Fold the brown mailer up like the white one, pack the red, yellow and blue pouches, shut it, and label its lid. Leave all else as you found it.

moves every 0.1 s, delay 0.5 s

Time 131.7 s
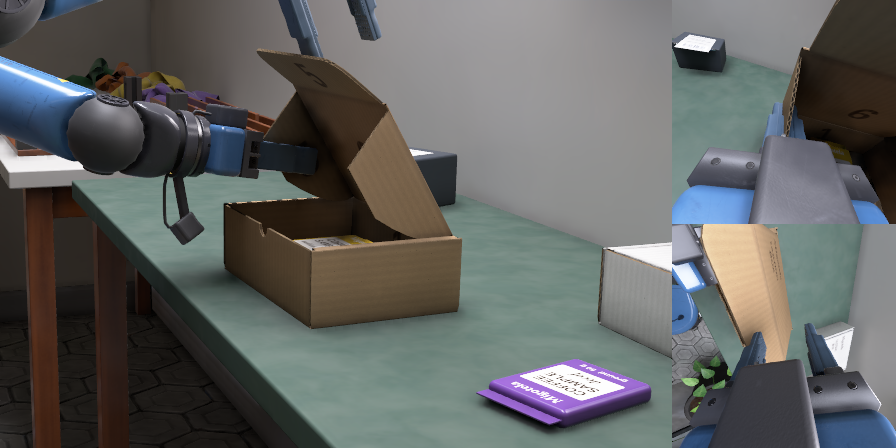C512 R502516518531594516584465542054e434500460 L495545550585517551552494415006e375506545

R500519499
hold
R500504500
hold
hold
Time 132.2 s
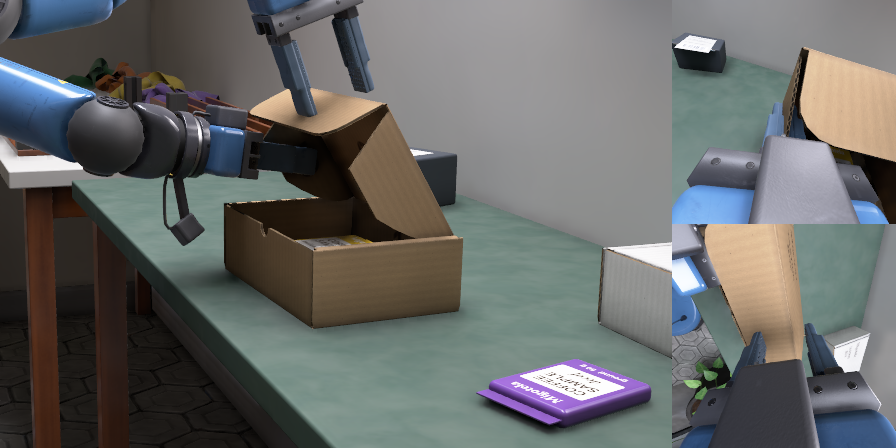C512 R502528518530594515584466542054e432502457 L495545550585516551552495415006e375506545

L500500500500500501518
R501501500
hold
hold
L498500499
L489500494
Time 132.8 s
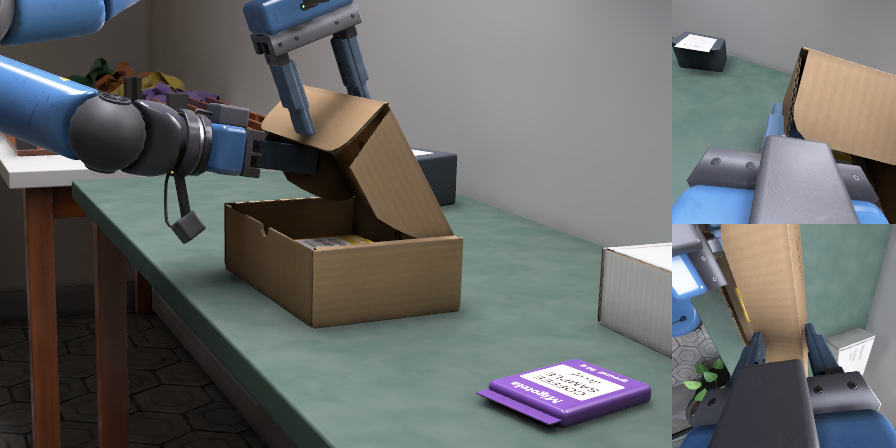C512 R501531518530594515584466542055e430502456 L495545550584517551552495415006e375506545

L478501488
L469501483
L466501485
L473501500
L484501515500500501540
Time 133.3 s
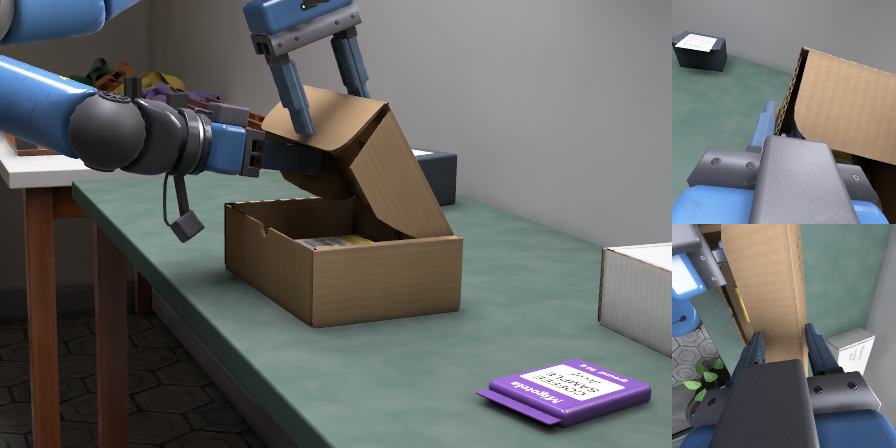C512 R501531518530594515584466542055e430502456 L494545550584518551552495415024e374506546

L491501521497502506540
L494502521493505511540
L495503521492507513540
L497503520492507514540
L501503518493506512537
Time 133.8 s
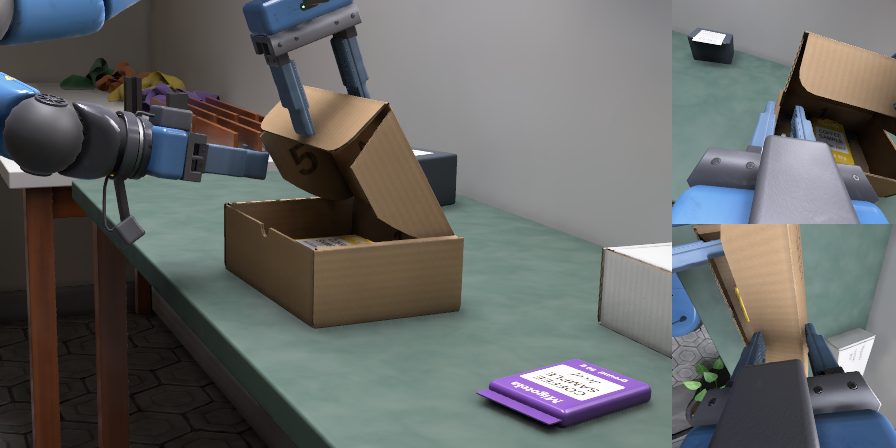C512 R501531518530594515584466542055e430502456 L480546544584518551552495415024e367504552

R501501500 L505504516494505511500
L507505515494505511500
L510506514494505511500
L511506513494506511500
L510506511493507512500
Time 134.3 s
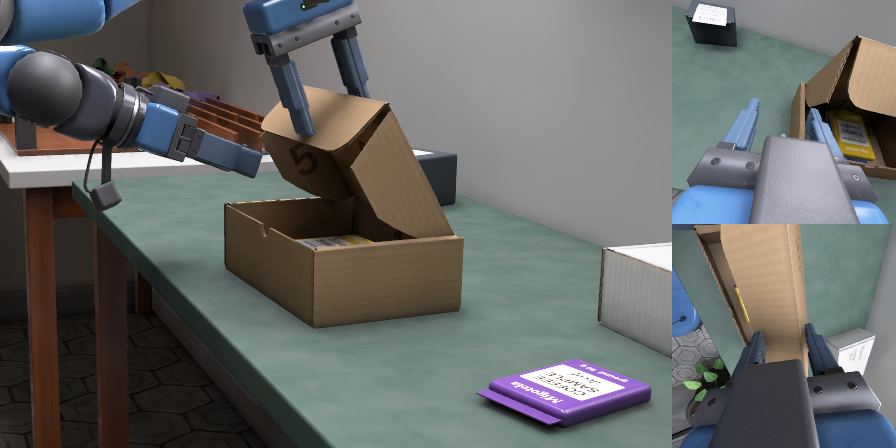C512 R501531518530594515584466542055e430502456 L476547557582542538545494411074e352500545

L509506507493507513500
L509509496495505508500
L508514487
L504514489500500501500
L501510495
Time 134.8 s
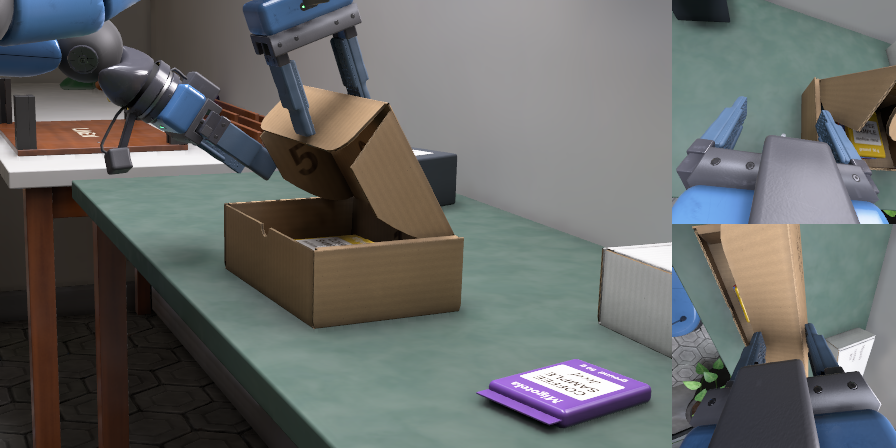C512 R501531518530594515584466542055e430502456 L480550564576560526538491408094e357502537

L500507499
L500508499
hold
hold
R499509499
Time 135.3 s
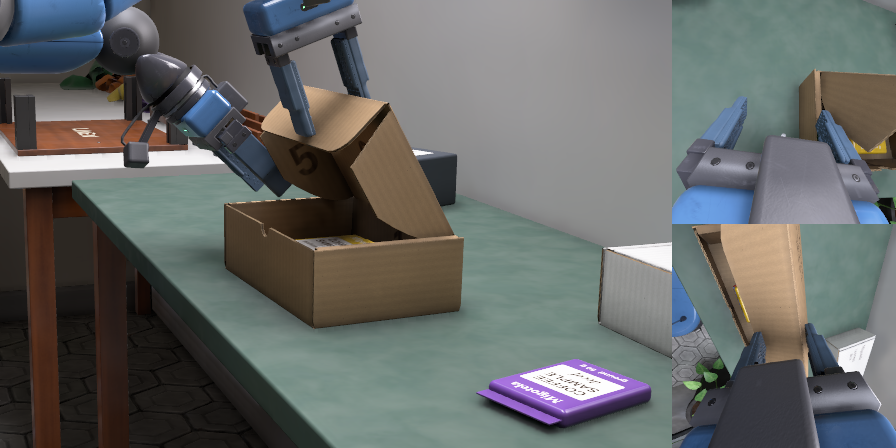C512 R501531518530594515584466542055e430502456 L484556563570570516533489406094e366504537

R495516498500501500500
R493521497
R494523497
R495525497
R496525498501500500497
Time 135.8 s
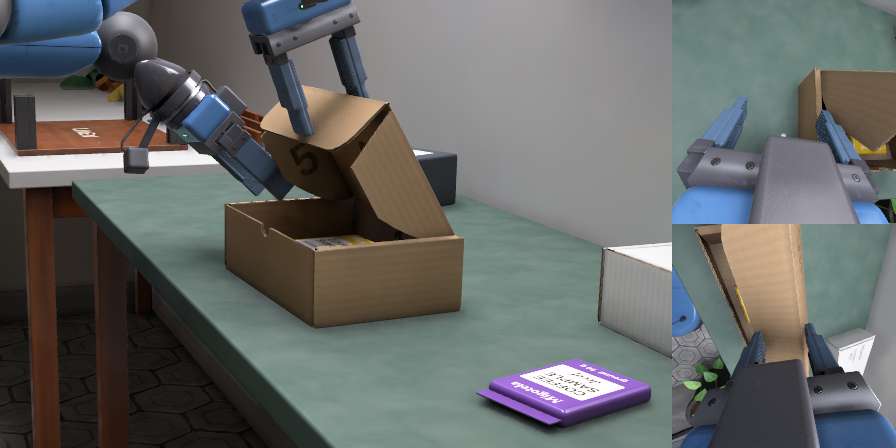C512 R501531518530594515584466543055e430502456 L484556563571569516533487407093e365504537

R498523498500500500496
R499520499
R498517498500501501490
R496515497500501501526
R493512496
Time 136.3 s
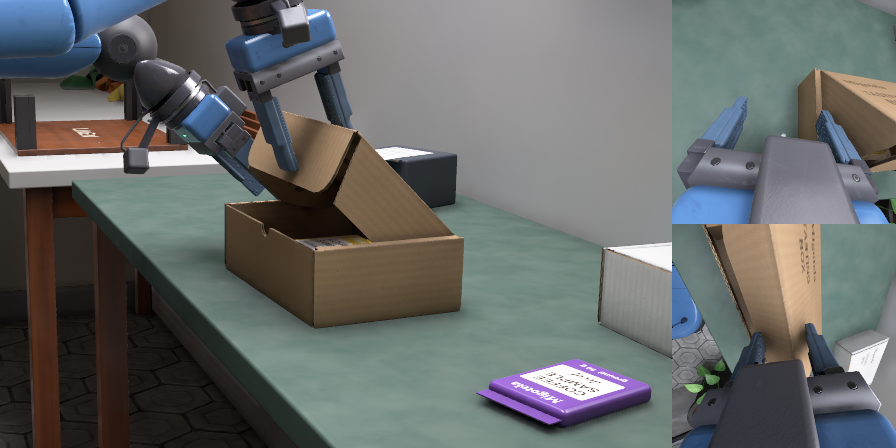C512 R497541516531594515584466542055e426504452 L484556563571569516533487407093e366504537

R491509495500501501540
R491507495501501500540
R492507496500500500500
R495511497
R498515499
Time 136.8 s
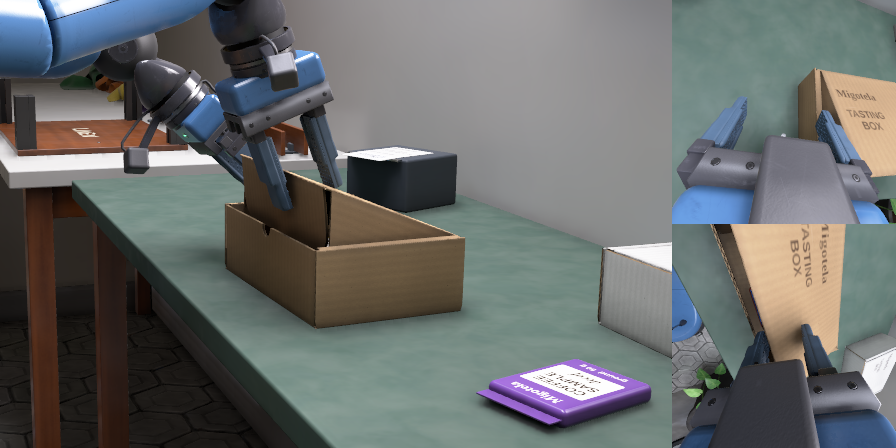C512 R495550515531594515584465542046e423505449 L484556562571569515533487407094e365504537

R498516499
R499515499
R499512499
R500508500
hold
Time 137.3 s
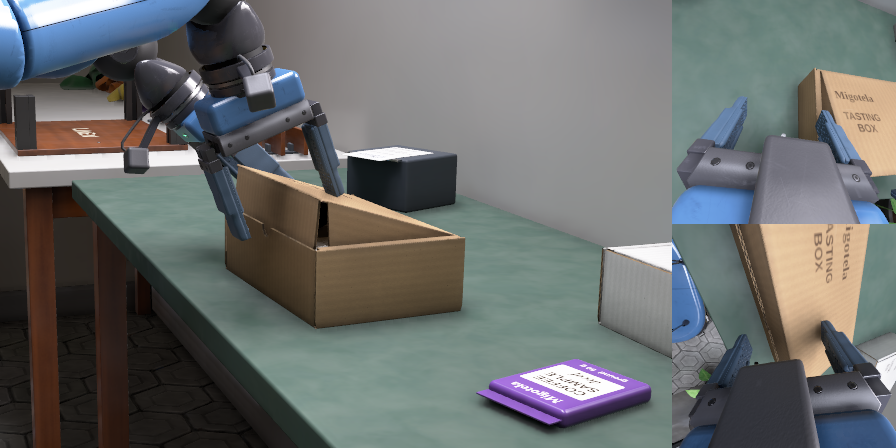C512 R491554513531594515584465542094e419506445 L484556562571569515533487407093e365504537

hold
hold
R501493499 L498500502
R501483498 L495492504503500503500
R503473493 L492481506509502503500
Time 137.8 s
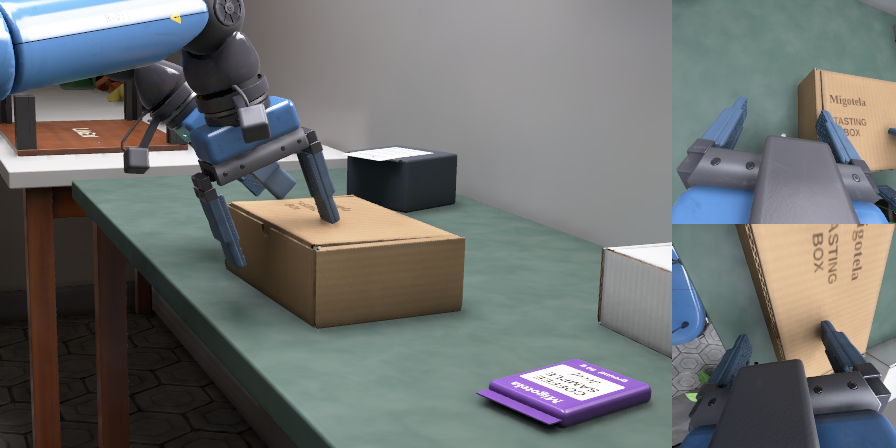C512 R490561513531594515584465541094e418506445 L484556562571569515533487407093e365504537

R503470484 L489474509514505504460
R505478472 L488474515516506505460
R507490462 L491478520517505505460
R508498457 L500486524517505505500
R509500457 L510493528517505505460
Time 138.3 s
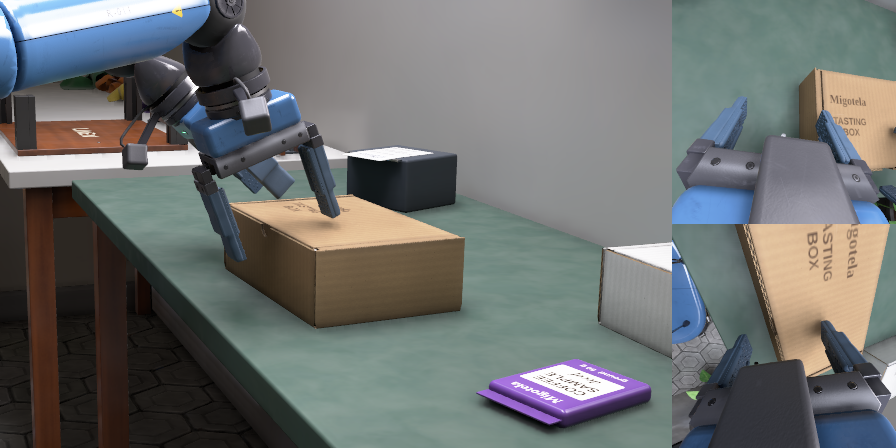C512 R490556512531594515584466542094e418506444 L483553564569570517533491406094e364504536

R509500461 L515497529517505505460
R507501466 L516499528517505505469
R505500474 L517499528516506504500
R503500481 L517499528516506504500
R502500490 L516499528517505505500
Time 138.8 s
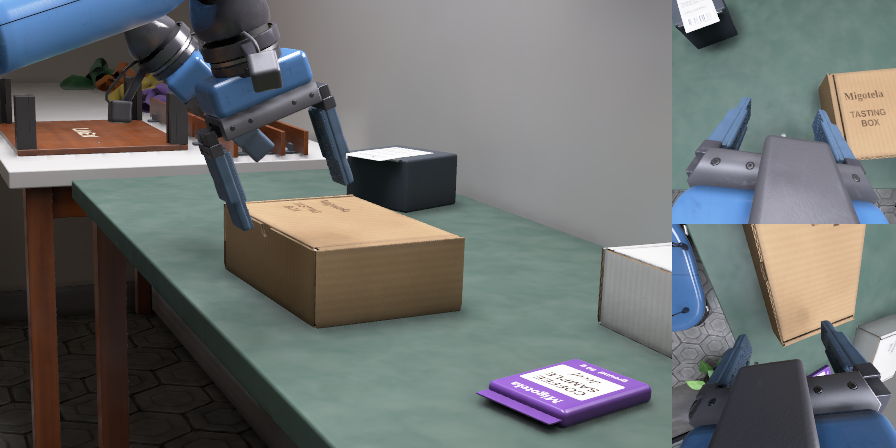C512 R494548493531594515584466542094e412507437 L479542574565569532522522405069e365504536

L516499528517505505500
L516499528516505505500
L515499528516505504500
L513499529517505504500
L511500530517505505500
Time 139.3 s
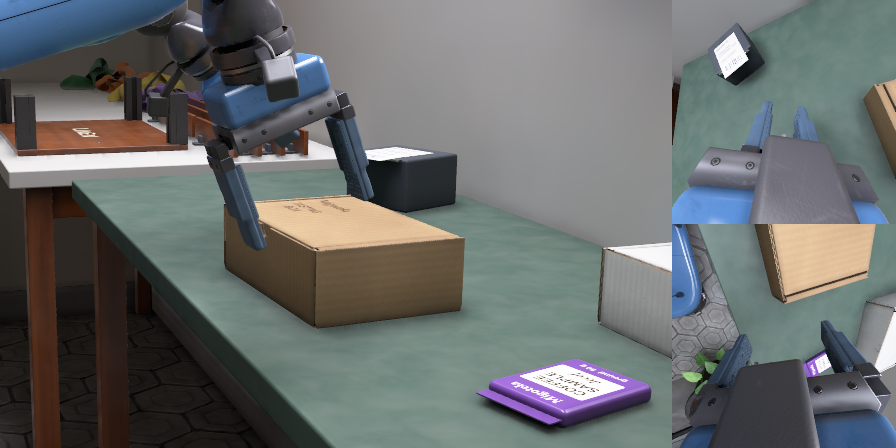C512 R497548479530594515584466542094e409507435 L488542588563564544510550414031e375506538

L508504530516505505500
L506508528516506504500
L505513524517506504500
L503515520517505505500
L502513513516505505500
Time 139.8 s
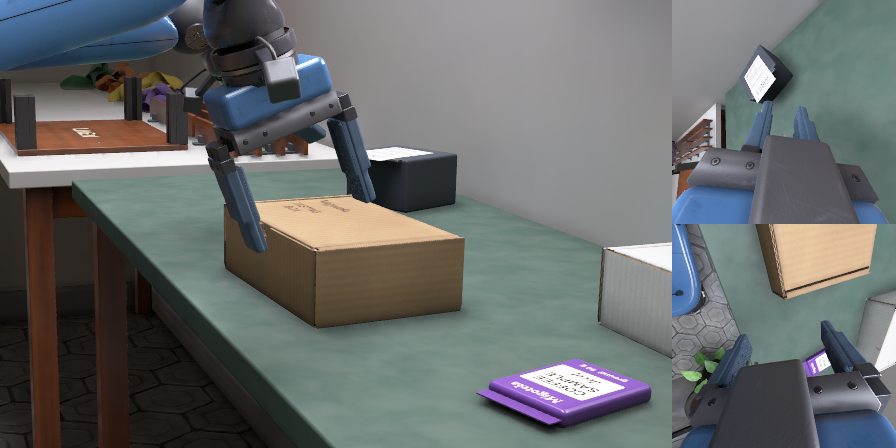C512 R498548479531594515584466542094e409507435 L496541606562553558494577436031e387507542

L501510508515505504500
L501505503509503502500
L500501500503501501500
hold
hold
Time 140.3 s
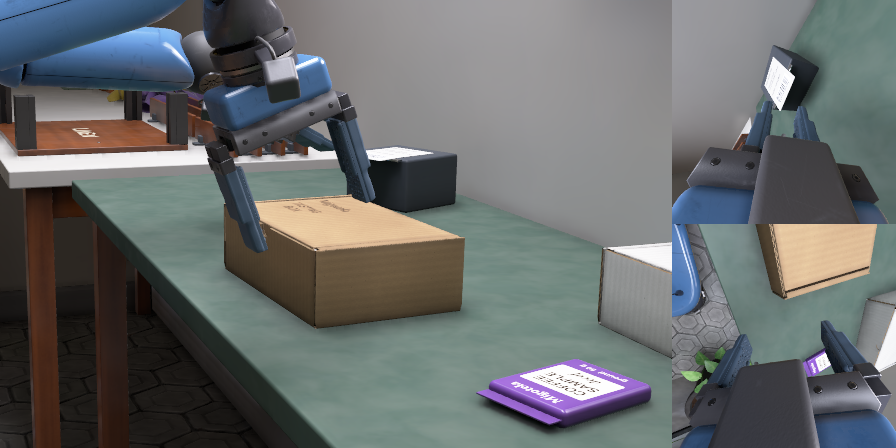C512 R498548479531594515584466542094e409507435 L499547619564541565482590461031e392506544

hold
hold
L505502506
L511505512
L518507517
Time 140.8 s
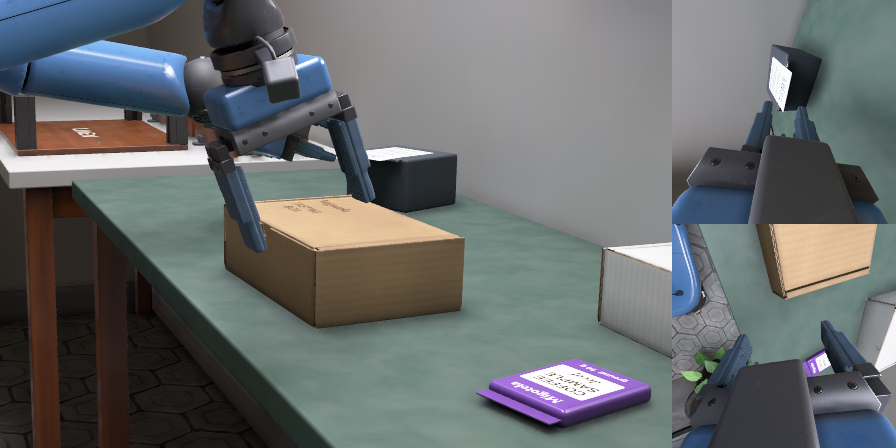C512 R498548479531594515584466542094e409507435 L499550621565535568476594475031e393506545

L521510521500501500500
L520509520
L516508516
L510505510
L506502506500500500476
L502499502
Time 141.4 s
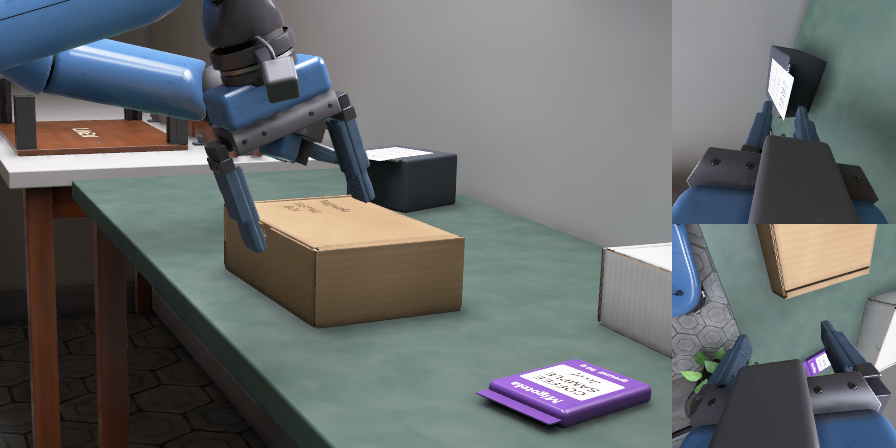C512 R498548478531594515584466542094e409507435 L506553628566534567476594476031e403505551

L501497501
L500498500
hold
hold
L500500499500500500495
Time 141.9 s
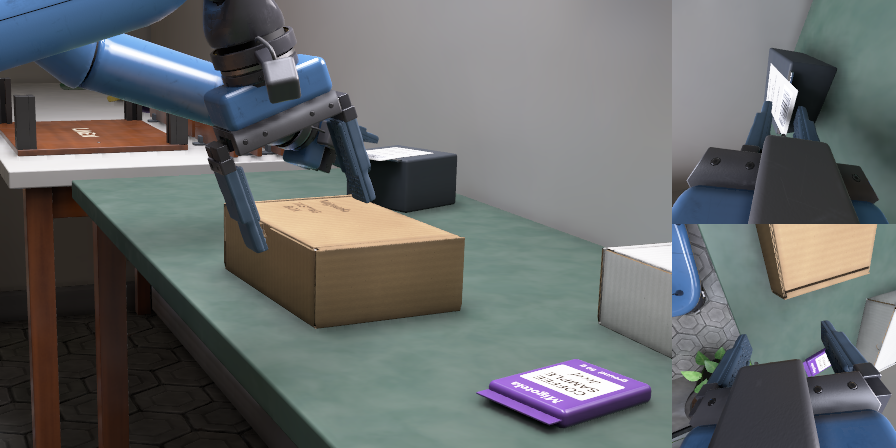C512 R498548479531594515584466542094e409507435 L511555634566534567476594476031e410502556

hold
L499501499
hold
hold
R500492500 L499494499
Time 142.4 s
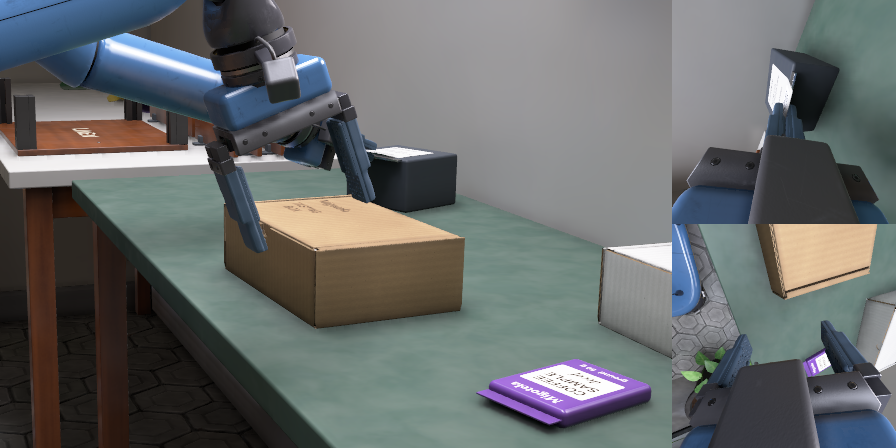C512 R498548479531594515584466542094e409507435 L511554634566534567476594476001e410502556

R501485500 L499485500
R500484500 L499472500
R500486500 L499462499
R500492500 L500456496499501502500
L500457489498503503500
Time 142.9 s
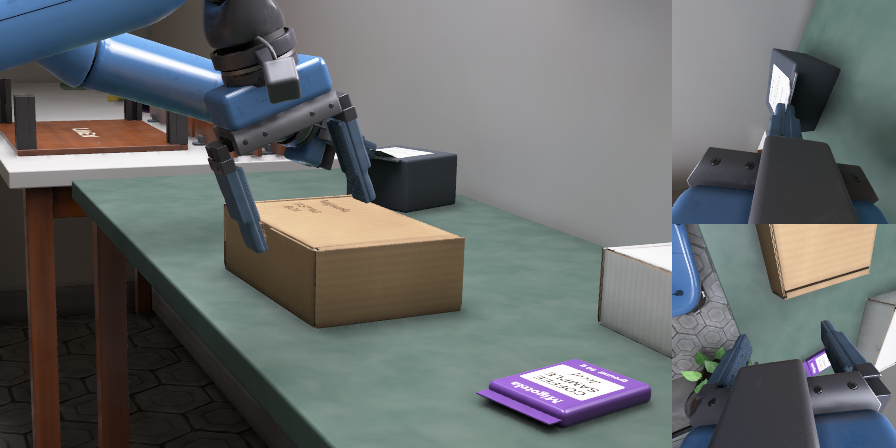C512 R498548479530594515584466542094e409507435 L512554634566534567476594476000e410502556

R500500500 L499472472498504503500
L497489457498504503500
L496498451498504503500
L496500449498504504500
L497501450498503504500
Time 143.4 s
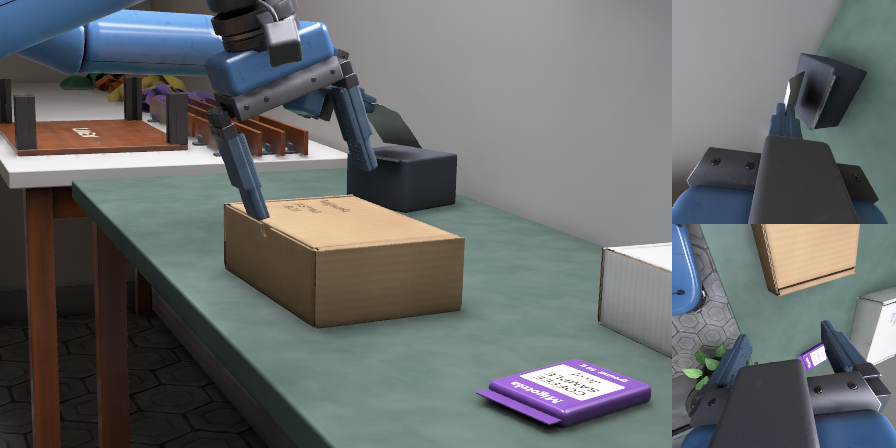C512 R498541479531594515584466542094e410507436 L511536632566536566474593475000e405504553

L497502450497503503500
L497503450497504503500
L496502450498504503500
L496502450498504503500
L497501450497504504500
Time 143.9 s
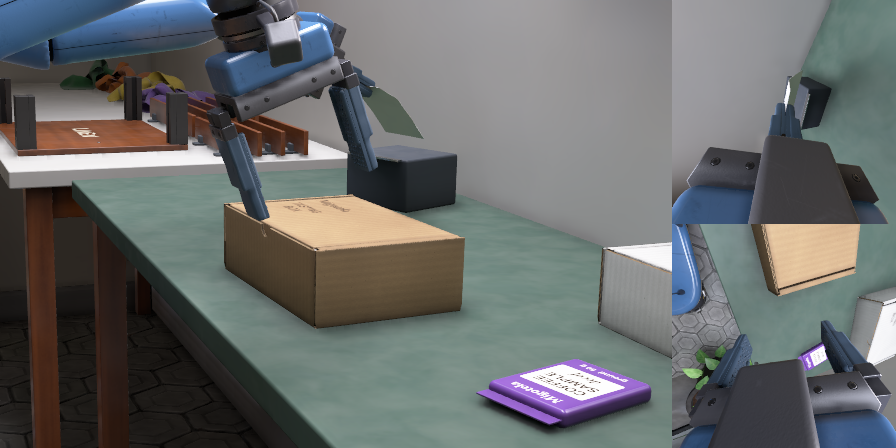C512 R498541479531594515584466542094e410507436 L510531605568544559465590473000e395506544

L497501450497504504500
L497502450498503503500
L497502450498503503500
L497502450497504504500
L497501450497504504500
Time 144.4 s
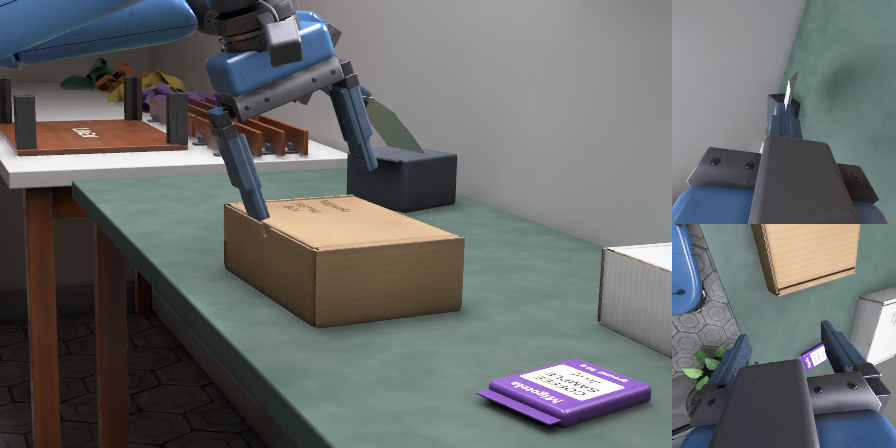C512 R498541479531594515584466542094e410507436 L508532580569550552459586471000e389507542

L497501449497504503500
L497502449497504503500
L497502450498504504500
L497501452498503504500
L497501456497503504500
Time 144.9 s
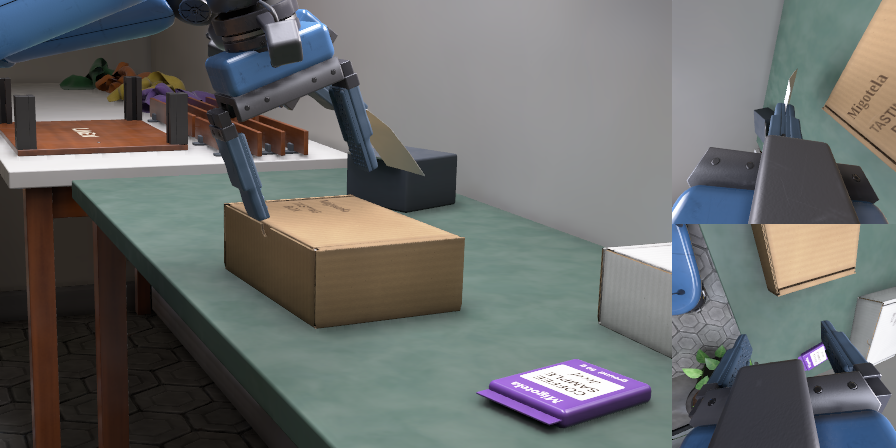C512 R498541479531594515584466542094e410507436 L507533552568557546451582470000e389507541

L497501465497504504500
L498501475497504503500
L499500487
hold
L500500500
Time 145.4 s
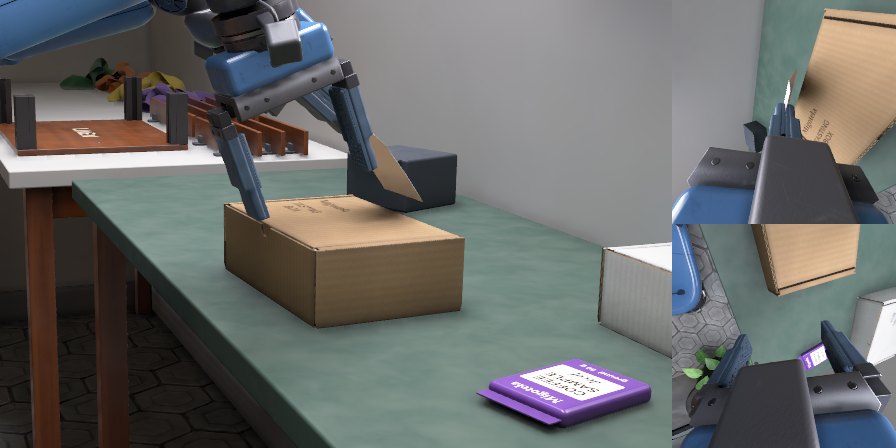C512 R498541479531594515584466542094e410507436 L506533523567564538443577470000e396506536

hold
L500502500
L500509500
L499517500
L493519498
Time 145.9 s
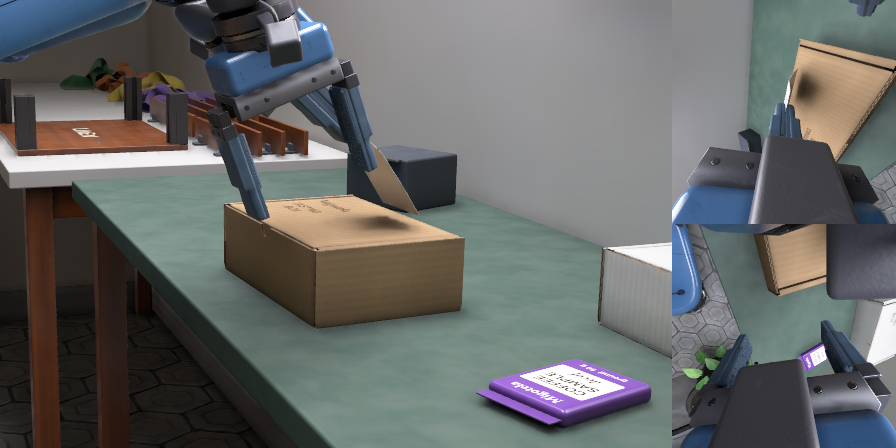C512 R498541479531594515584466542094e410507436 L505533516566567534440574470000e397506535

L488519495
L486521494
L487523494
L489522495
L493519497
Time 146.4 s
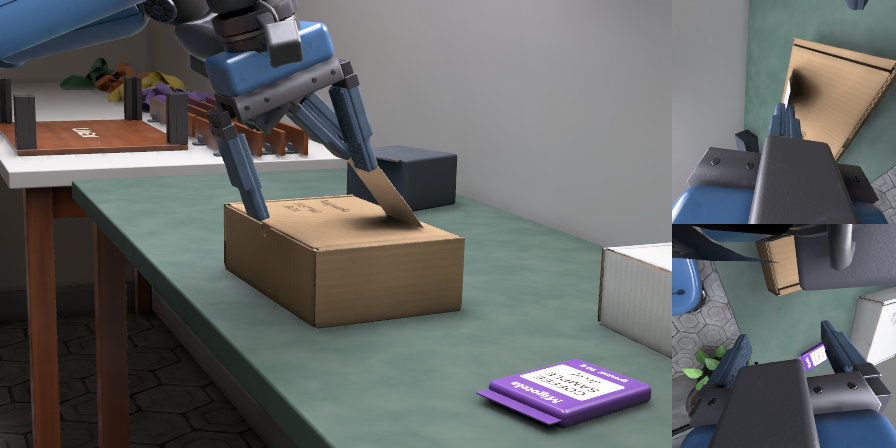C512 R498541479531594515584466542094e410507436 L505539516566567534440574470000e397506535

L496513498500500501500
L499507499500500501515
hold
hold
hold
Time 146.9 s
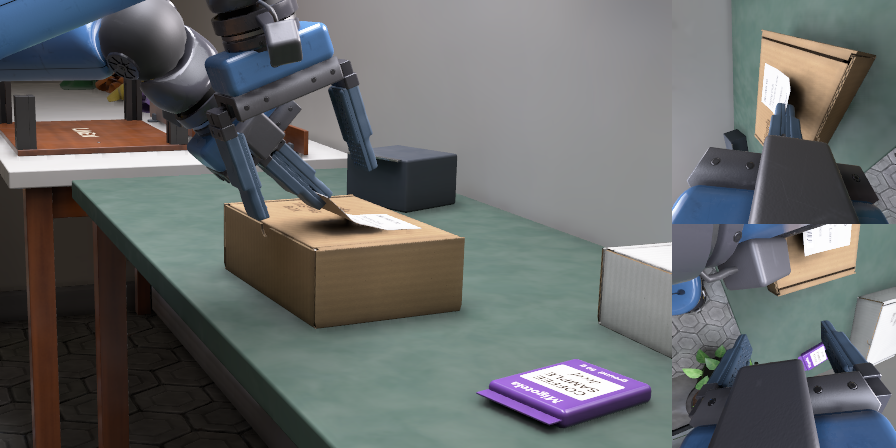C512 R498541479531594515584466542094e410507436 L498550513566567534441575470000e393506537

L499499500
L495498498
L490497495
L486494493
L484493493
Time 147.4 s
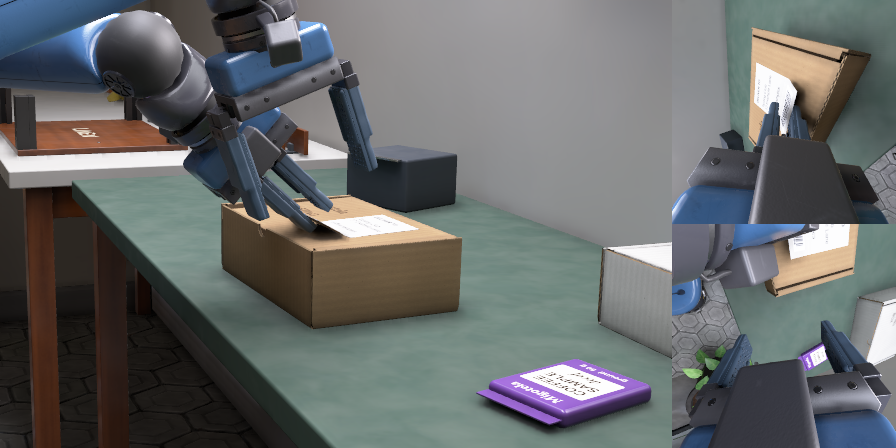C512 R498541479531594515584466542094e410507436 L498553512566567534440574470015e393506537

L489495495
hold
hold
hold
L502500501500501500485
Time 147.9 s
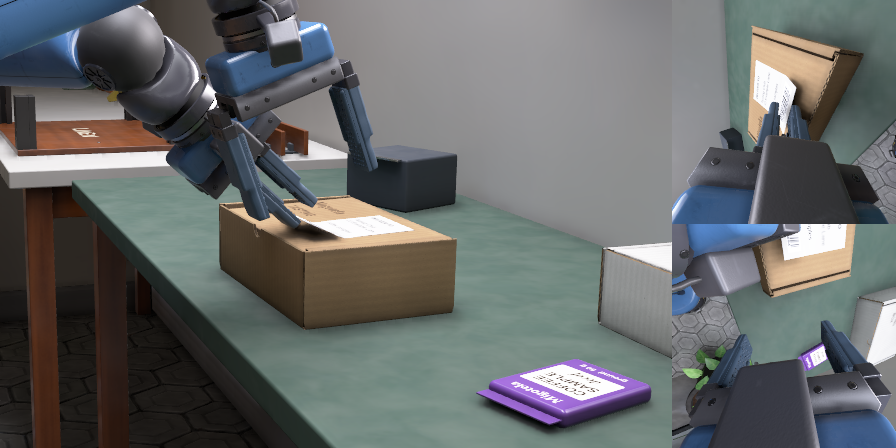C512 R498541479531594515584466542094e410507436 L492551510566567534440574470015e390507538

L505500503500503500500
L510504506
L514509507
L511513504
L505515501
